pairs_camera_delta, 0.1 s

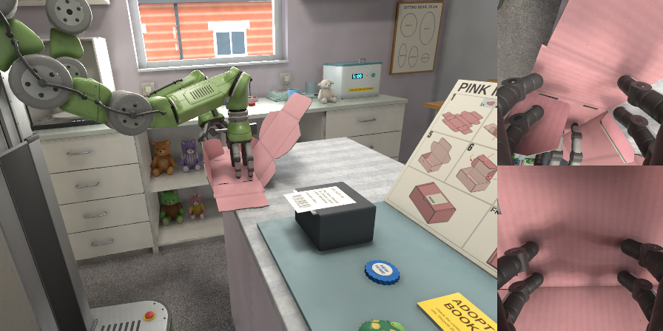R -21 6 956, 6 93 35, -17 -34 92, 80, tips 18 -48 147, 18 48 146, -18 48 146, -18 -49 147. L -99 -67 1119, 35 93 -8, 79 -25 55, 72, tips 19 44 147, 18 -44 147, -18 -47 146, -18 45 147. Base. Camera 1208, -5 -93 -35

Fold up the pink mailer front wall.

R: position x=-2 y=+13 z=+3 rotation rx=-0.4 ry=-0.4 rz=+0.3 thumb thumb_x=+0 thumb_y=+0 thumb_z=+0 index index_x=+0 index_y=+0 index_z=+1 middle middle_x=+0 middle_y=+1 middle_z=+0 ring ring_x=+0 ring_y=+2 ring_z=+1 | L: position x=+11 y=+8 z=-17 rotation rx=+0.1 ry=-2.0 rz=-0.9 grip=+1 thumb thumb_x=+0 thumb_y=+0 thumb_z=+0 index index_x=+0 index_y=+0 index_z=+0 middle middle_x=+0 middle_y=+4 middle_z=+0 ring ring_x=+0 ring_y=+0 ring_z=+0 | base forward=+0 left=+0 turn_left=+0.0
